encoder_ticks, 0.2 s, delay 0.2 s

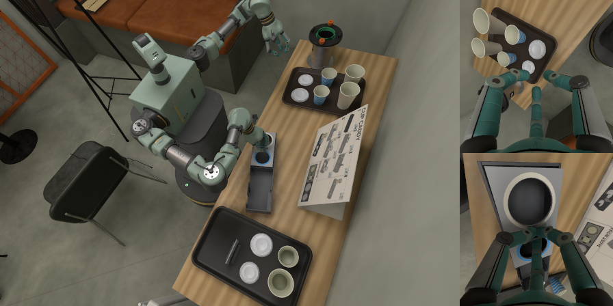R joints 92 14 -95 118 -146 103 -93, 456 22 86, 37 9 -92, 91 -25 34, 1, tips 0 -7 146, 6 3 146, -10 7 147. L joints 92 80 -49 124 -135 137 -129, 382 416 292, 41 0 -91, -45 -87 -20, 27, tips 0 22 147, 19 -11 146, -19 -11 146. Torso joints 297. Base. Camera 706 -468 1130, -32 33 -89, 88 45 -15
3093,2210,964,3392,388,3222,988,1,0,-7,146,6,3,146,-10,7,147,3089,2962,1491,3458,515,3612,586,27,0,22,147,19,-11,146,-19,-11,146,297,0,0,2048

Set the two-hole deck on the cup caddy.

3088,2212,962,3396,382,3216,989,0,1,0,142,-11,3,138,12,-6,132,3089,2962,1491,3458,514,3612,586,28,0,22,147,19,-11,146,-19,-11,146,297,0,0,2048
